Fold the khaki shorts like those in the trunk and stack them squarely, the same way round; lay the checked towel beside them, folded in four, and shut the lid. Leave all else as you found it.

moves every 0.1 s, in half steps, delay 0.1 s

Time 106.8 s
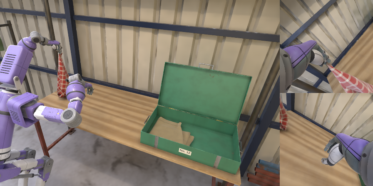C529 R399674550495599512543491590028t515525624i521569625m504569625r487570622e404660454 L327616628517594530433533434000t514443619i522453624m504451625r487453622e246627589

hold
hold
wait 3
L499498498
L496498495 B502500500
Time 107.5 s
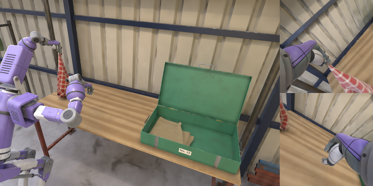C529 R399674550495599512543491590028t515525624i521569625m504569625r487570622e404660454 L327616628517594530433533434000t514443619i522453624m504451625r487453622e246627589

L495500489 B505500500
L492502488 B509499500
L492502486 B511499500
L491500482 B512499500
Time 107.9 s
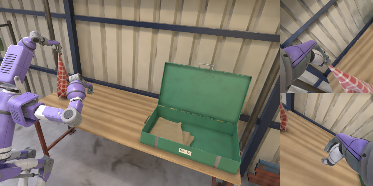C529 R401674552495599512543491590028t515525624i521569625m504569625r487570622e406660457 L327616628517594530433533434000t514443619i522453624m504451625r487453622e246628592

L487498477 B513500500
L486498473 B515500500
L487500475 B515499500
L488502478 B514499500
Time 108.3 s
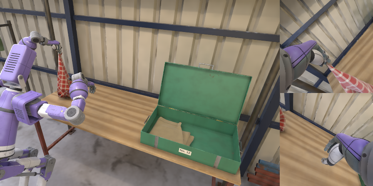C529 R403674556495599512543491590028t515525624i521569625m504569625r487570622e408660461 L327616628517594530433534434000t514443619i522453624m504451625r487453622e245628596

L489500474 B514499500
L487498477 B513500500
L488500480 B512500500
L492500486 B509500500
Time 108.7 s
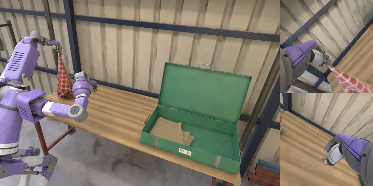C529 R406674563495599512543491590028t515525624i521569625m504569625r487570622e411660468 L327616629517594530433533434000t514443619i522453624m504451625r487453622e245628602

L496498487 B506499500
L497498490 B504499500
hold
hold
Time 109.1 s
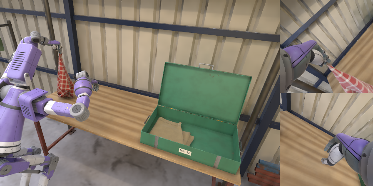C529 R407674565495599512543491590028t515525624i521569625m504569625r487570622e412660470 L327616629517594530433533434000t514443619i522453624m504451625r487453622e246628604

hold
hold
L500500500
hold
hold
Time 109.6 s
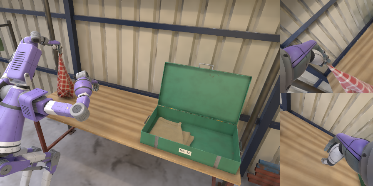C529 R407674565495599512543491590028t515525624i521569625m504569625r487570622e412660470 L327616629517594530433533434000t514443619i522453624m504451625r487453622e246628604

hold
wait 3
R488500516499494504500t500496500i500503500m500503500r500503500
R474500534496490509500t500494500i500505500m500505500r500505500
R464502551494484514500
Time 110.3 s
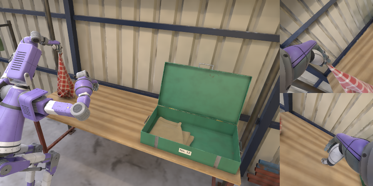C529 R405674567492599511541493591032t515523624i521570625m504571625r487571622e413660471 L327616629517594530433533434000t514443619i522453624m504451625r487453622e246628604

R457502562495480518500
R452502567495478520500i500501500
R452502565495478520500
R453504563493478521500
